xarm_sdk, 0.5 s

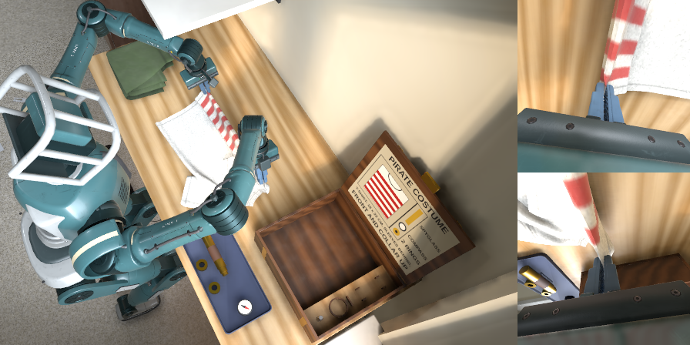R 511 -160 100, 0 -35 -94, 100 0 -1, 4. L 508 233 79, 18 0 -98, -98 0 -18, 3. Base. Camera 180 -614 1284, 25 36 -90, 88 -48 5
right.set_servo_cartesian([510.6, -160.5, 99.7, -179.7, 20.4, 90.3])
right.set_gripper_position(28)
left.set_servo_cartesian([507.7, 232.6, 79.1, -169.7, 0.0, -89.9])
left.set_gripper_position(26)
base.move(0.0, 0.0, 0.0)

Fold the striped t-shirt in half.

right.set_servo_cartesian([546.9, -161.2, 77.7, -179.9, 21.8, 91.6])
right.set_gripper_position(1)
left.set_servo_cartesian([533.2, 232.1, 62.1, -176.6, 0.2, -88.5])
left.set_gripper_position(6)
